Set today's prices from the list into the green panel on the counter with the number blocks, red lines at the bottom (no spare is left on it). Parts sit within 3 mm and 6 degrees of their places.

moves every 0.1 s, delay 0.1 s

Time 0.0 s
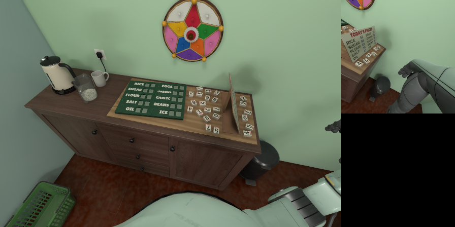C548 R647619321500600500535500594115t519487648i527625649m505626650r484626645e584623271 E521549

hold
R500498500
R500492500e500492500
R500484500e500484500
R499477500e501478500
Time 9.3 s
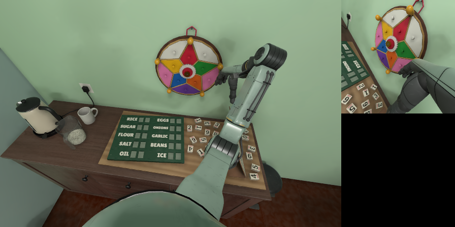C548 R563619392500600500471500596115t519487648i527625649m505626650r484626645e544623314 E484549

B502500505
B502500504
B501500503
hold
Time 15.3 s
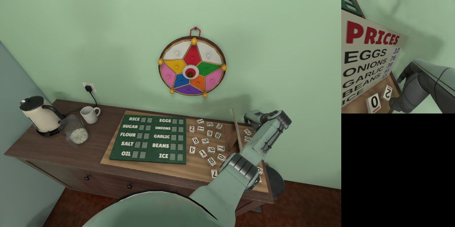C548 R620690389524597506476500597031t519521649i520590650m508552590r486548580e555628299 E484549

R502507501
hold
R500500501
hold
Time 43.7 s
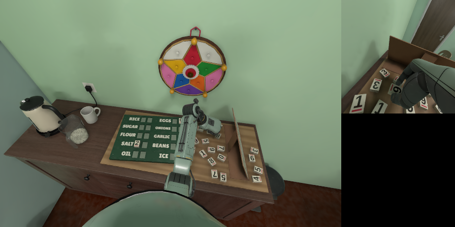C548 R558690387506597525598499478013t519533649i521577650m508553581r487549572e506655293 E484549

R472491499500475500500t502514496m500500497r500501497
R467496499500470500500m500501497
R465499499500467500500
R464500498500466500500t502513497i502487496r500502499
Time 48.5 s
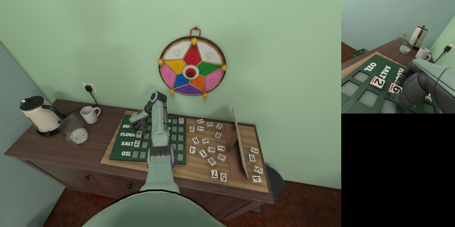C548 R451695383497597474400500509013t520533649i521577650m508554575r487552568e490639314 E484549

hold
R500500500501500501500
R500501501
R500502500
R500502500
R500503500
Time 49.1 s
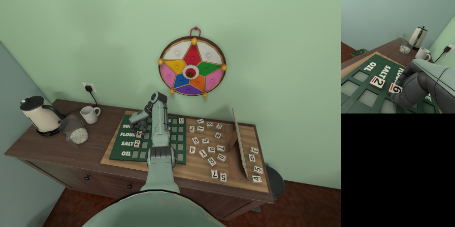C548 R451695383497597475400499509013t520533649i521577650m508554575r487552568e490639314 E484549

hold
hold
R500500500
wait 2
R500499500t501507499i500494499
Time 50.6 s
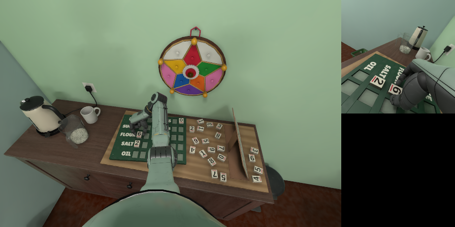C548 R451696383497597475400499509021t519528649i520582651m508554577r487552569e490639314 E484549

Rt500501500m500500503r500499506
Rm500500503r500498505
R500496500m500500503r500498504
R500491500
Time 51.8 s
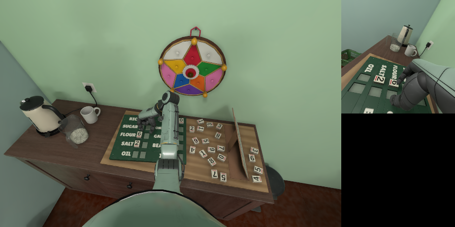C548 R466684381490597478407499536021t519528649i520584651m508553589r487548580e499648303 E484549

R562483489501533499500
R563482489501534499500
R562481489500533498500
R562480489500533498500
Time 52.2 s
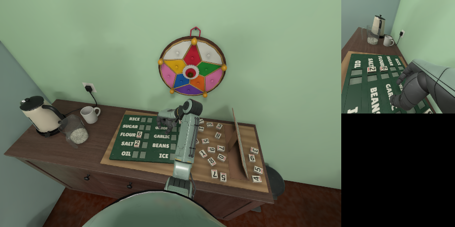C548 R492677377482597487435498576021t519528649i520584651m508553589r487548580e507657288 E484549

R561479490500533498500
R561478490500533498500
R561478489500533497500
R561479489499533497500
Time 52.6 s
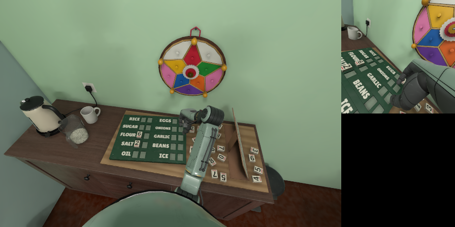C548 R519667373479598497480499598021t519528649i520584651m508553589r487548580e512660280 E484549

R562479490499533497500
R562480490499533497500
R562482490499533497500
R562483490498533497500
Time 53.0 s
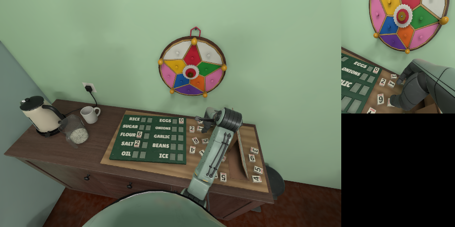C548 R546658368483598506529499596021t519528649i520584651m508553589r487548580e518659279 E484549

R563485490498533497500
R564489490498534497500
R564494490497534497500
R564499491496534497500
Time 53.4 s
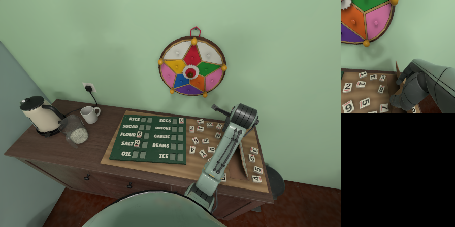C548 R573652364490599511572500570021t519528649i520584651m508553589r487548580e525655283 E484549

R563505491496535497500
R562514491496536497500
R555523493496534497500
R545533495496531498500
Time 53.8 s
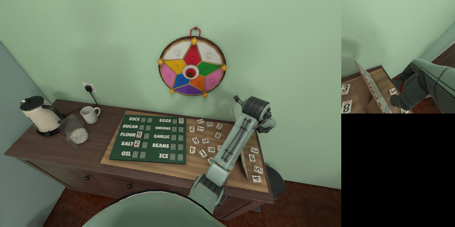C548 R601654360497600509597501524021t519528649i520584651m508553589r487548580e532649290 E484549

R536540495496528499500
R526544497496525499500
R517548499496522499500
R509548500497518499500
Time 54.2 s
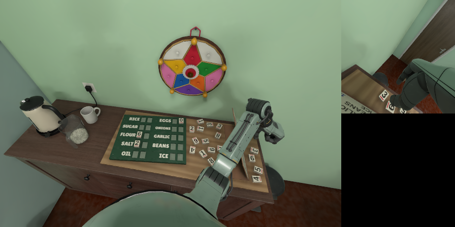C548 R617670358500600503598501482021t519528649i520584651m508553589r487548580e537644294 E484549

R504544500498514499500
R501535500499510500500
R500523500499505500500
R499512500
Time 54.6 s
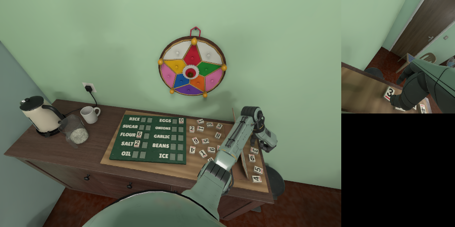C548 R620689357500600500592500460021t519528649i520584651m508553589r487548580e538641298 E484549

R499506500500501499500
hold
R500500501500500500500
R500499500
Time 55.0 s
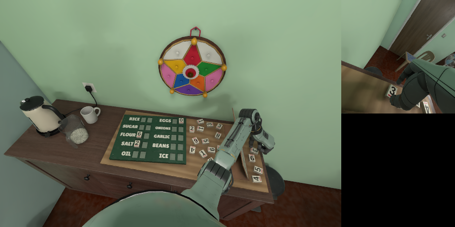C548 R620693357501600500591499458021t519528649i520584651m508553589r487548580e538641298 E484549

hold
hold
R500503500t500498500i500502500
R500505500t500495500i500505500
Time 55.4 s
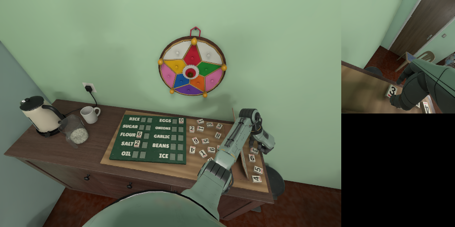C548 R620693357500600499591499458021t519528649i520584651m508553589r487548580e538641298 E484549

R500507500t500494500i500506500
R500508500
R499509500
R499509500
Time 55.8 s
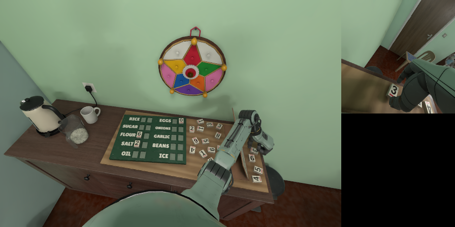C548 R620696357500600499591499458029t519523649i520590651m508553589r487548580e538641298 E484549

R500508500
R500506500
R500503500
hold
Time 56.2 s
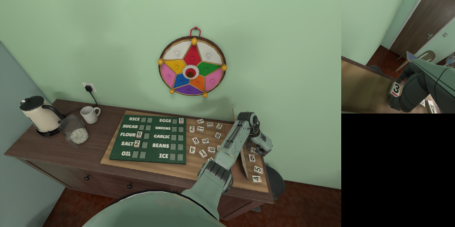C548 R620699357500600499591499458030t519522649i520590651m508553589r487548580e538641298 E484549

hold
Rt500504500i499496500
Rt500507500i500493500
Rt500507500
Rt500505500i501492500
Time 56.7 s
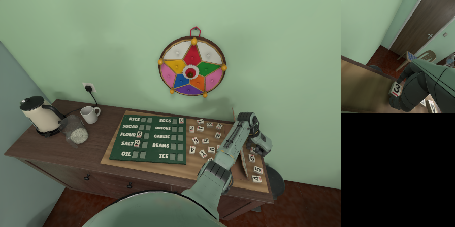C548 R620699357500600499591499458026t519525649i519587651m508553589r487548580e538641298 E484549

Rt500502499i500495499
Rt500506499i501491498m500500499r500500498
Rt501512497i502487496m500500496r500500496
Rt501515497i502487497
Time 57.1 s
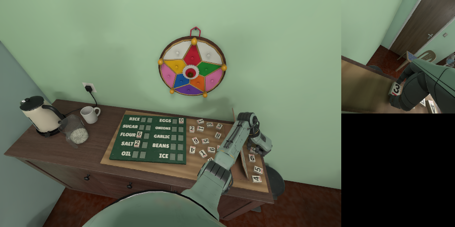C548 R620699357500600499591499458022t519527649i520583650m508553588r487549579e538641298 E484549

R500499500m500500496r500500496
R500493500m500500496r500500497
R500485500i502487497m500500496r500500497
R499477500500499500500m500500496r500501497
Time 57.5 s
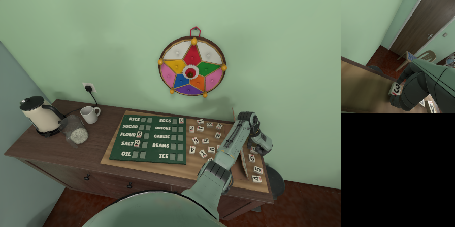C548 R620697357500600499591499458021t519528649i520583650m508553583r487549574e538641298 E484549

R498472500500498500500
R495465501501496500500t502514497m500500496r500501497
R491458502501493500500
R486451502500489500500m500500497r500501497
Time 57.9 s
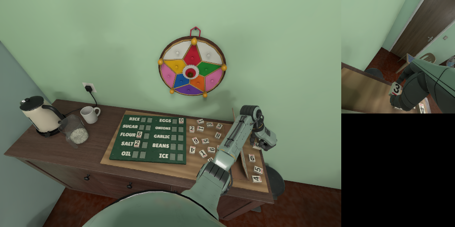C548 R618684358501600501593499463021t519528649i520583650m508553579r487550571e537642297 E484549

R480447503500485500500
R472448505501481500500m500501498r500501498
R465452506501478500500
R456460506501475500500
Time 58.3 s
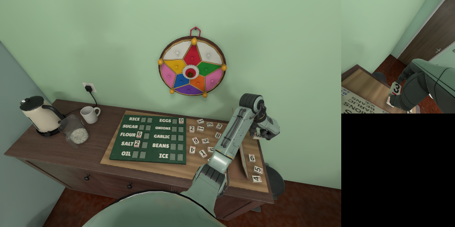C548 R608661360501600503599499487021t520528649i520583650m509554576r487551568e534645296 E484549

R450468508501473501500
R444481509501473501500
R441491509501474501500
R440501509500476501500
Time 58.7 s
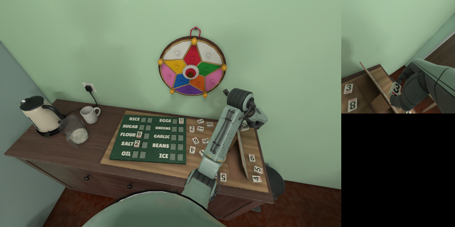C548 R586649363500600505597498526021t520528649i520583650m509554575r487551568e526649294 E484549

R440507510500477501500
R440513510500479502500
R441517509500480502500
R442520509500481501500
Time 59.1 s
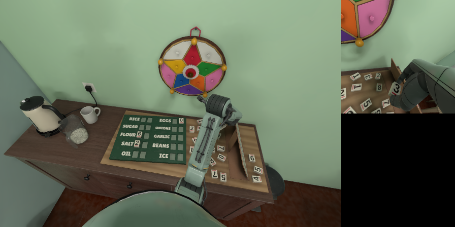C548 R560652367498600505583499556021t520528649i520583650m509554575r487551568e516655288 E484549

R442522510500482501500
R442523509500483501500
R443523509500483501500
R444524509500484501500
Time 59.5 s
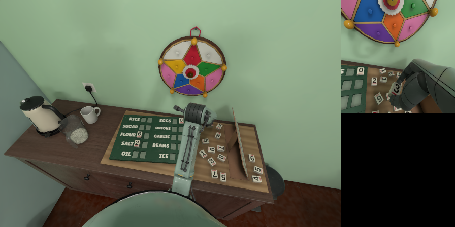C548 R534662371498600504565499576021t520528649i520583650m509554575r487551568e506661280 E484549

R444525509500485501500
R443526509500485500500
R443525509500485500500
R443524509499486500500
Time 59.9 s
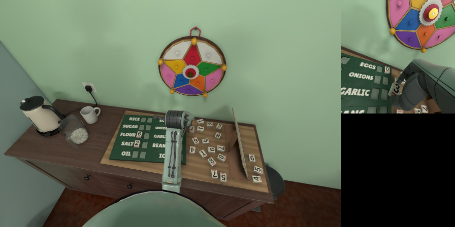C548 R510672374498600502545499589021t520528649i520583650m509554575r487551568e498663273 E484549

R443523509499486500500
R442522509500486500500
R443521509500486500500
R445519508500486499500
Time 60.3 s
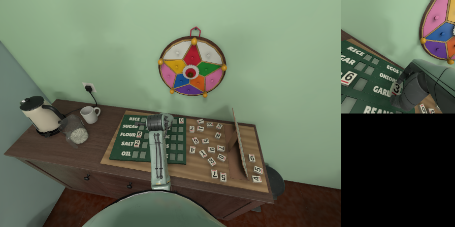C548 R485682378499600501525500597021t520528649i520583650m509554575r487551568e493664271 E484549

R450517508500488499500
R461516506500491500500
R472514505501493500500
R483511503501495501500
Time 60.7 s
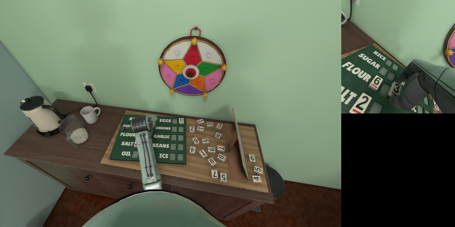C548 R465689381501600500509500600021t520528649i520583650m509554575r487551568e488663273 E484549

R491509501500498501500
R496506500
hold
hold
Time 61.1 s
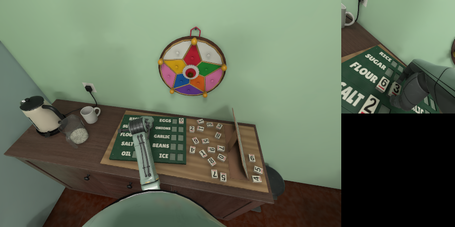C548 R461692381501600500506499600021t520528649i520583650m509554575r487551568e487663273 E484549

hold
R501502501
R502505501501501500500
R501506501
R500506500
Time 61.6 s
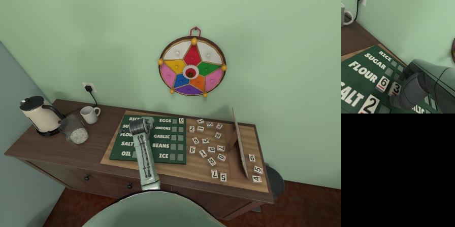C548 R462694381500600501507499600021t520528649i520583650m509554575r487551568e488663272 E484549

R500505500
R500504500
R500502500
R500501500
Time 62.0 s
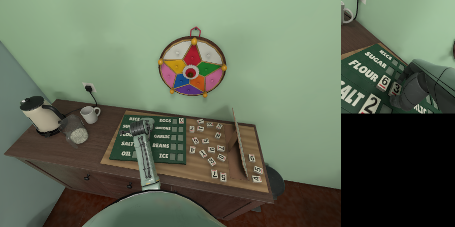C548 R462696382500600501507499600021t520528649i520583650m509554575r487551568e488664272 E484549

hold
hold
Rt502510498i501490498r500501500
Rt500503499i500497499r500501500
R500499500t500499500i500501500r500499500
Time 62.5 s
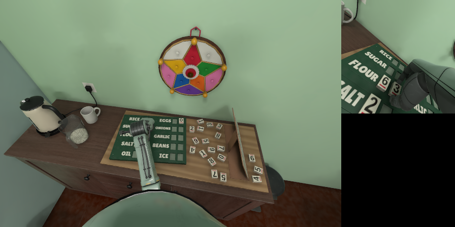C548 R462696382500600501507499600022t520528649i520583650m509554575r487551568e488664271 E484549

Rr500499500
Rt500499500i500501500
hold
Rt500497500i500503500
Rt500496500i500505500m500499504r500499503
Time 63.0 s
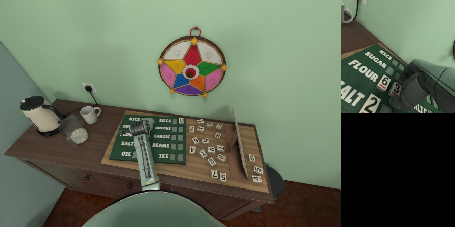C548 R462696382500600501507499600025t520526649i520585650m509554575r487551568e488664271 E484549

Rm500498508r500499506
Rt500499500m500498509r500500508
Rm499499508r500499507
Rm499500506r500499506
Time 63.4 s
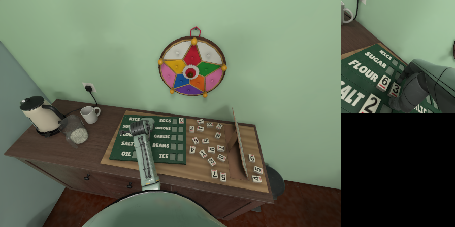C548 R462696382500600501507499600029t520522649i520590650m508552584r487550574e488664272 E484549

R500497500m500501504
R500492499m500501503
R501488499i499499500r500500501
R504485499500500499500
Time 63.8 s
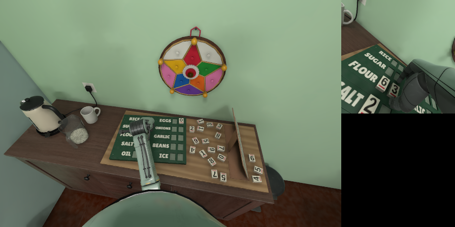C548 R462694381500600501507499600029t520523649i520590650m508553589r487549579e488664272 E484549

R512485498499500498500
R522487496499499497500
R535490494499499495500
R548494491499499493500
